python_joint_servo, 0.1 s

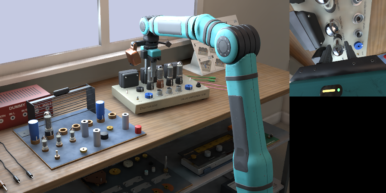R joints 20 12 88 0 80 -89, 739 -243 135, 0 0 -100, -93 36 0, 42. Camera -352 1100 762, 59 -70 -40, -76 -64 1
arm.servo_j([0.345, 0.213, 1.530, 0.001, 1.396, -1.549])
arm.gripper.move(0.042)

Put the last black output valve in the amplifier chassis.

arm.servo_j([0.345, 0.209, 1.491, 0.001, 1.439, -1.549])
